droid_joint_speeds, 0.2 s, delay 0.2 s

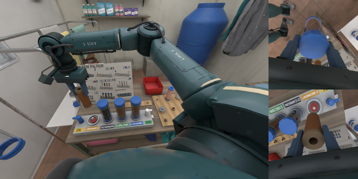R joints 106 13 -99 80 -74 87 -80, 490 -13 273, 1 1 -100, 57 82 1, 39. L joints 124 52 -98 109 -64 101 151, 392 224 378, 0 0 -100, 100 6 0, 57. Torso joints 471. Base. Head -35 42. Camera 98 -47 565, 61 -42 -67, -57 -82 0

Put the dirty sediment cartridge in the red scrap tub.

[0.13, 0.52, -0.13, 0.26, 0.05, 0.01, -0.28, 0.73, 0.00, 0.00, 0.00, 0.00, 0.00, 0.01, 0.00, 0.57, -0.003, 0.000, 0.000, 0.00, 0.00, 0.00]
